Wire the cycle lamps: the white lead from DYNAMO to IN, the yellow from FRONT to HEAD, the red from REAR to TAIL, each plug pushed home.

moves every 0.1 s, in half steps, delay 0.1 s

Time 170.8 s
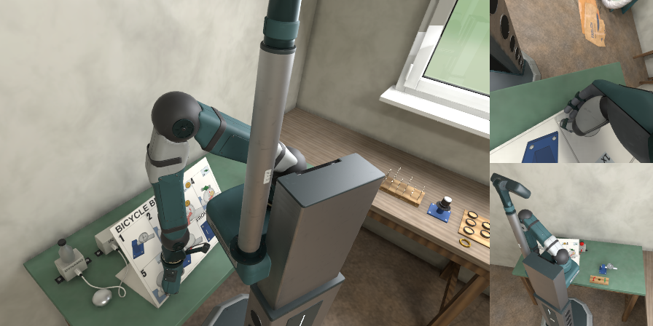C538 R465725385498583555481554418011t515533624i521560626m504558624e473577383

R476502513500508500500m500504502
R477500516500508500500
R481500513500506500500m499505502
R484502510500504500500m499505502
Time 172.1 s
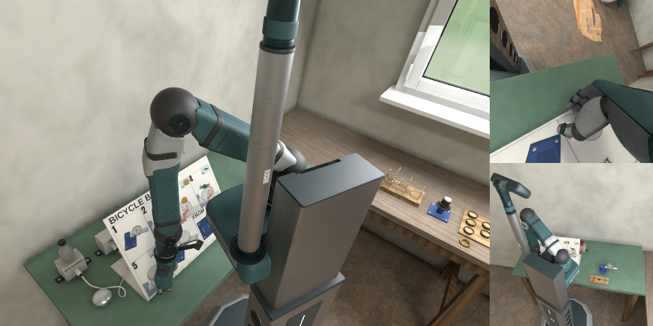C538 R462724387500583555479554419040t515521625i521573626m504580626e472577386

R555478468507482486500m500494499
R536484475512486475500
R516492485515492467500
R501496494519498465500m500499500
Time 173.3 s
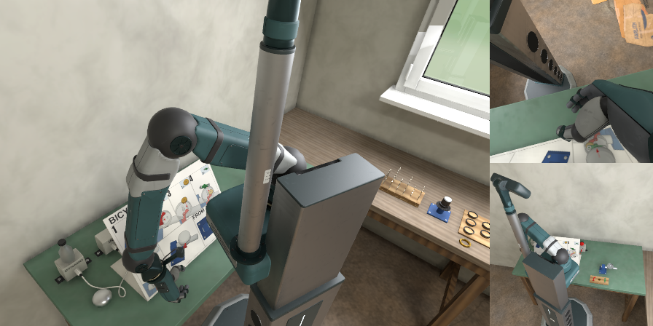C538 R472719381528563573519571432040t515519624i521574626m504575625e473583376

hold
hold
hold
hold
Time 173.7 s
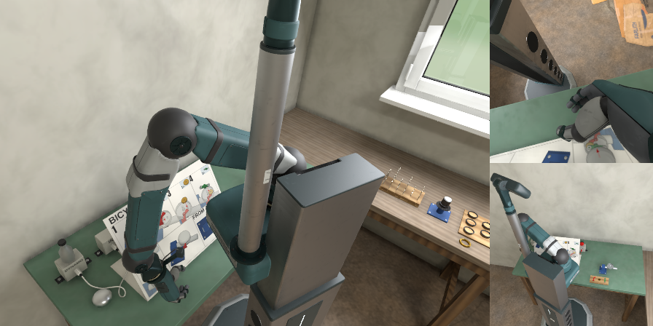C538 R472719381528563573518571432040t515519624i521574626m504575625e473583376

hold
hold
hold
hold
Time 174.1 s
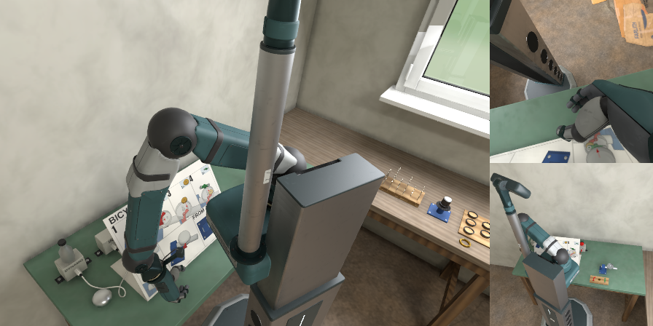C538 R472719381528563573518571432040t515519624i521574626m504575625e473583376

done
